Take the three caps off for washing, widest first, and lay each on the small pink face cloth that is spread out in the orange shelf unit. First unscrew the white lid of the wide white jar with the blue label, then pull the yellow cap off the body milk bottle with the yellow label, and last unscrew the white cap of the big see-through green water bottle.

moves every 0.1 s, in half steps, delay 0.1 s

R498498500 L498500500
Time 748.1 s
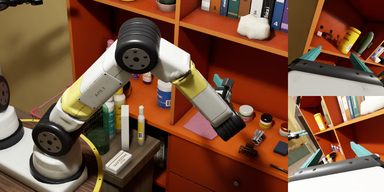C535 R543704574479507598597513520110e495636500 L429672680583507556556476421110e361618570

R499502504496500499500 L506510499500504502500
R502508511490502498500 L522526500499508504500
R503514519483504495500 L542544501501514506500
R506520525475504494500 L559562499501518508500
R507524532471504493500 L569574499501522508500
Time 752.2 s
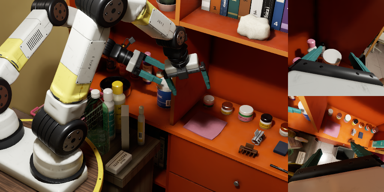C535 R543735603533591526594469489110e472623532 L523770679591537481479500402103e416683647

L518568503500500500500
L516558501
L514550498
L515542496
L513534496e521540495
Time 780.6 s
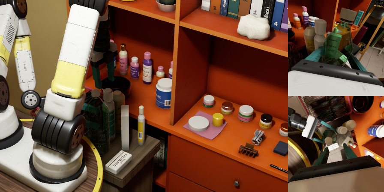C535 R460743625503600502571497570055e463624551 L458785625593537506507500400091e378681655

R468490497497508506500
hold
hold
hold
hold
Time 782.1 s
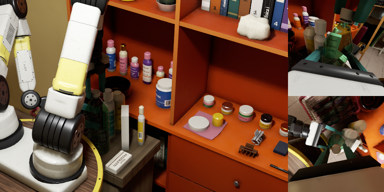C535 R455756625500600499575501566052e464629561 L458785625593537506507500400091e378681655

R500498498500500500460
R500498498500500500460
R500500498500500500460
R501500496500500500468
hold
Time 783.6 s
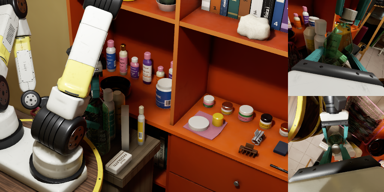C535 R455756625500600499467501594031e472631560 L458785625593537507507500400091e378681655

R500500500502400500500e532514501
R500500500502400500500e534516501
R500500502502400500500e534518503
R500500502502400500500e536520504
R500500502502400500500
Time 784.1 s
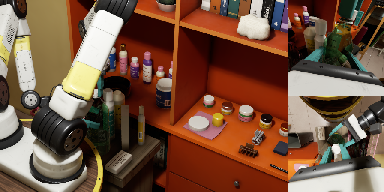C535 R456756625501600499404501528031e480634559 L458785625593537507507499400091e378681655

R498500502502400502500
R498500502500400500500
R498500502502400500500
R498500500502400502500e544530503
R498500500502400502500e546534505
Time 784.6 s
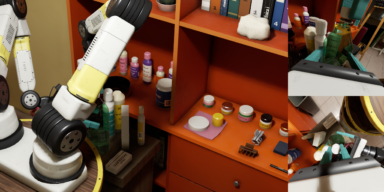C535 R456755625501600500421500439031e489639559 L458785625593537507508499400091e378681656

R496500501500400500500e541536507
R496500501500400500500e539536508
R496500499502400502500e539536506
R496500499502400502500e539538506
R496500499500400500500e537540508
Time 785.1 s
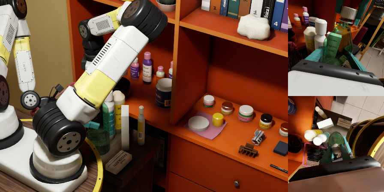C535 R456755625500600500512500401031e502650560 L458785625593537507507500400091e378682656

R496500499500400500500e535542510
R496500497500402502500e535542508 L502502498
R496500497500412502500e529540507
R496498497500426502500e523534506
R496492497500456502500e514518502
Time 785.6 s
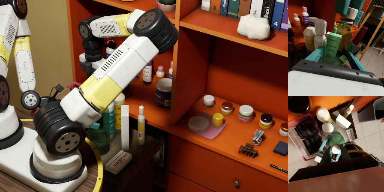C535 R456755625500600500579500439031e508658561 L458785625593537507507500400091e378681656

R496484497e504504499
R496480497500498500500e501498496
R496482497
R498488498
hold
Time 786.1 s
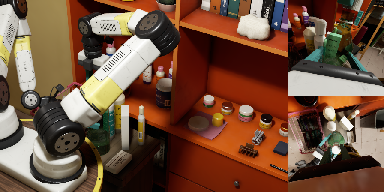C535 R456752625500600500586500449031e510659560 L458785625593537506507500400091e378681655

hold
hold
L500498498
hold
hold
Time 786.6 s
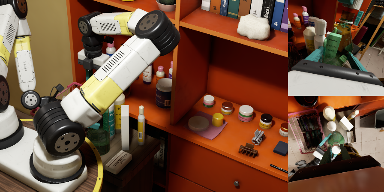C535 R456751625500600500586500449031e509659560 L458785625593537506507500400091e378681655

hold
R511486496500508500500 L498498498500500500515
R527474496500516500500
R547476496502524500500
R568488495500530500500 L500500498
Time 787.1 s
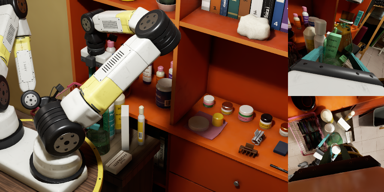C535 R461748625500600500580500440031e510656555 L458785625593537506507500400106e378681655

R584504493500534500500
R592516493500538500500e524510463
R597524491500538500500e526516466
R601530490498538498500e523518469 L498498500
R601534490500536498500 L492496499500508500500
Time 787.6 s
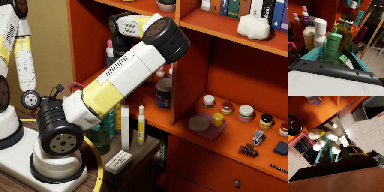C535 R484751623499600500558500419031e515657546 L458785625593537506507500400106e378681655

R599536490500536498500 L482494499500516500500
R599538488500536500500 L474490500500522500500
R599538488500536500500 L469486501500524500500
R599538490500538498500e525534486 L463480506500528500500
R599540492500538498500 L451474512500530500500
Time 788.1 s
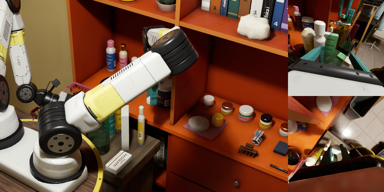C535 R514763620499600499523500403031e522664538 L451782626592537488487500401106e372672652

R598540494502536498500 L438460520500530500500
R598540496502536498500 L427448523500526500503
R597542500500536498500 L425444522500516500500
R596544505500536498500 L434446520500506498504
R594544509500538498500e520556524 L451454514
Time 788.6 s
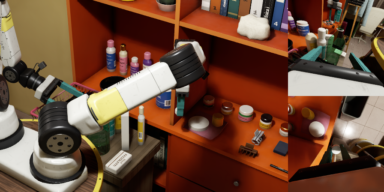C535 R541775620499600500488500401031e527675539 L433769632588538472469500405106e364656642

R591546513500538498500 L466468509
R585548514500538498500 L483482503500500500500
R576548516501536496500 L494494501
R561546514501530496500
R542542513500524498500
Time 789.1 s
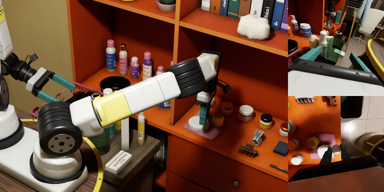C535 R562787623500600500458500409031e530687545 L428765633588538472469500405110e362653638

R525538510500516498500
R513536508
R507534505502502498500
R501534504
R501532504e502536512
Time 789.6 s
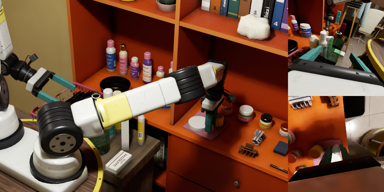C535 R568798625500600500449500414031e531697551 L428765633588538472469500405110e362653638

R501530504500500500500
R500518502
hold
L498498498
R500498498
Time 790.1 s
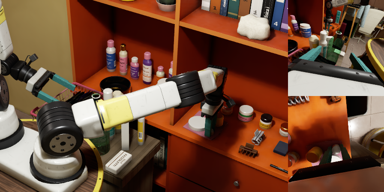C535 R568803626500600500449500414031e531702553 L428765633588537472469500405110e362653638

R500498498500500500515
hold
hold
hold
R498496498
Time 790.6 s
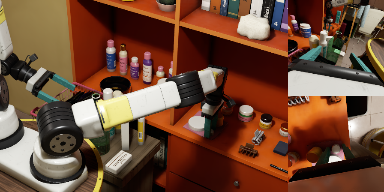C535 R568803626500600500449500414046e531702553 L428765633588537472469500405110e362653638

R498480498
R498460498500500500511
R495440495503500494500
R490428488508500489526
R476430474513500482500e496414437
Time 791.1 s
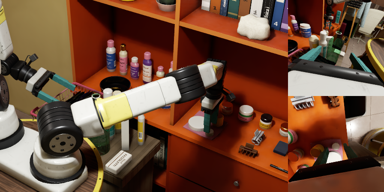C535 R567791625504600503449505414078e531691548 L428765633588537471469500405110e362653638

R460440459518502477528
R448450447518500477500
R444460442517500481506
R446468445515500484500e464420446
R451472450512498488500
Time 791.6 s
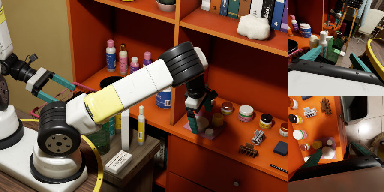C535 R555779612525595518452528417110e523663529 L428765633588537471469500405110e362653638

R462478461509498491500
R474486472507500495500
R486494486
hold
hold
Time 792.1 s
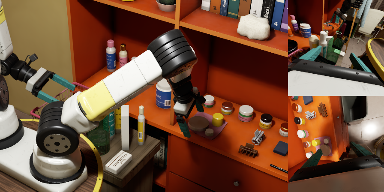C535 R549776606529593524454535418110e518655524 L428765633588537471469500405110e362653638

hold
R498498498
hold
hold
hold
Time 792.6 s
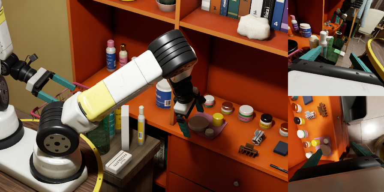C535 R549776606529593523454535418110e518655524 L428765633588537472469500405110e362653638

hold
hold
hold
hold
hold
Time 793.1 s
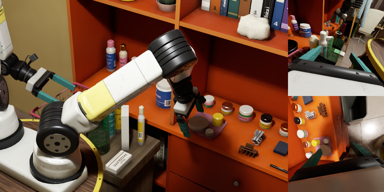C535 R549776606529593523454535418110e518655524 L428765633588537472469500405110e362653638

done
